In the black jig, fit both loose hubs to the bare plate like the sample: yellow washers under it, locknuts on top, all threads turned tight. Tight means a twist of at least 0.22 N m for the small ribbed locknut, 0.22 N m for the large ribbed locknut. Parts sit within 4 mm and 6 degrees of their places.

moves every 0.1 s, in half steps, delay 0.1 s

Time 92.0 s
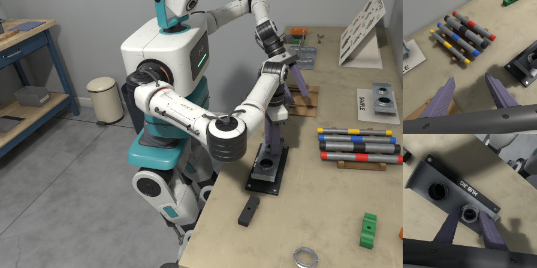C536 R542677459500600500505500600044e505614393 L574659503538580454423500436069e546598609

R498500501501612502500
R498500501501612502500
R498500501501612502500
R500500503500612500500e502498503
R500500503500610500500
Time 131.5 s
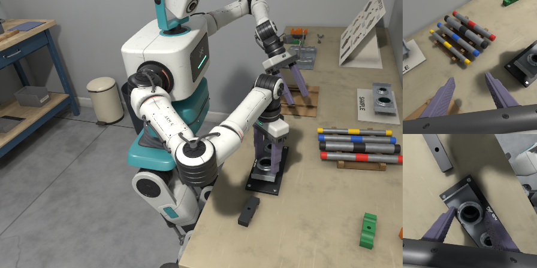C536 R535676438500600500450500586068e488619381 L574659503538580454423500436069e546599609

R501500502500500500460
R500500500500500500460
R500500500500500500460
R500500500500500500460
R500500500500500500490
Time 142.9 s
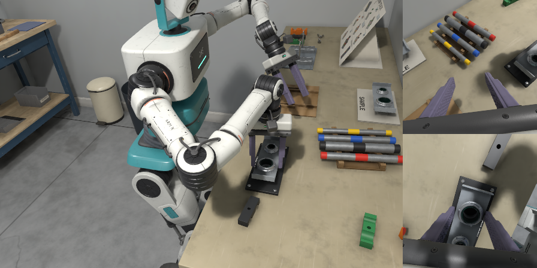C536 R535677439500600500402500520068e488623382 L574659503538580454423500436069e546599609

R500502500501456502500
R499500498500418500500
R500500500500400500500
R498500501500396500500
R500500500500396500500
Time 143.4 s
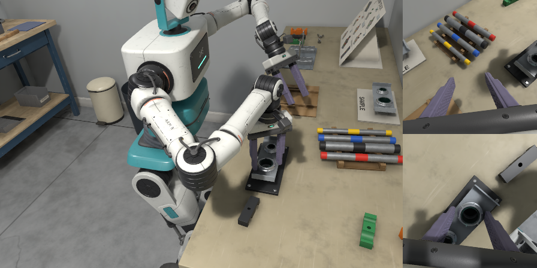C536 R535677439500600500408500461068e488623382 L574659503538580454423500436069e546599609

R500500500500398500500
R500500500500398500500
R500500500500396500500e502490499
R500500500500396500500
R500500500500398500500
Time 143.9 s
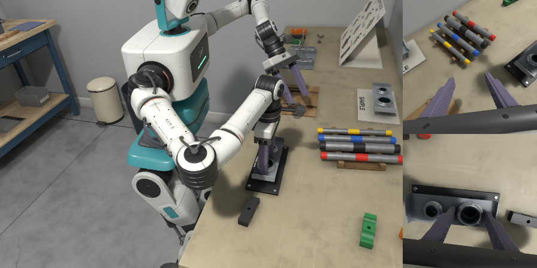C536 R535677439499600500481500402068e488622381 L574659503538580454423500436069e546599609

R500500500502398499500
R500500500502398499500
R500500500500398500500
R500500500500396500500
R502500499500396500500
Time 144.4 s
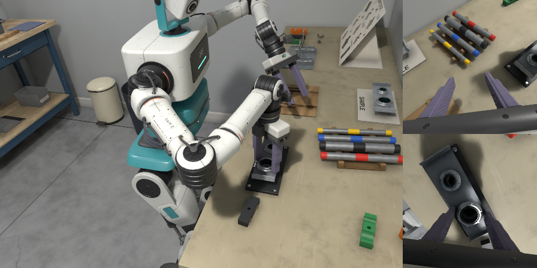C536 R535677439500600500570500428068e488621381 L574659503538580454423500436069e546599609

R500500500500398500500e498492497
R500500500500398500500
R500500500500396500500
R500502500500396500500
R500502500500404500500
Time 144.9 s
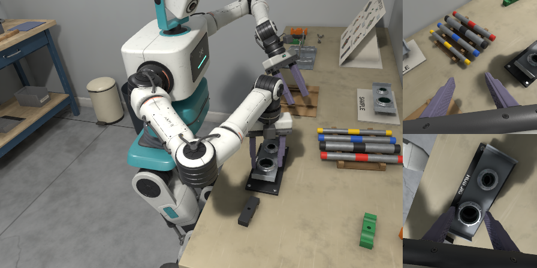C536 R535677439500600500599500517068e488620381 L574659503538580454423500436069e546599609

R500500500500440500500
hold
hold
R500500500500500500460
R500500500500500500460
R500500500500500500460
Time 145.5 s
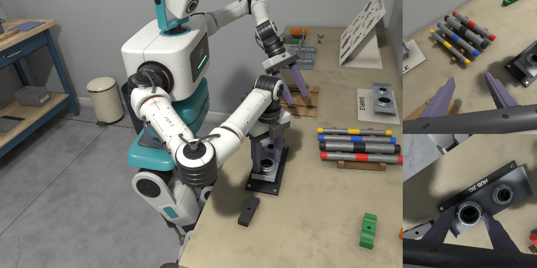C536 R535677439500600500586500551068e488620381 L574659503538580454423500436069e546599609

hold
R500500500500500500460
R500500500500500500490
R500500500500500500490
R500500500500500500490
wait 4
R500500500500546500500
R500500500500590500500
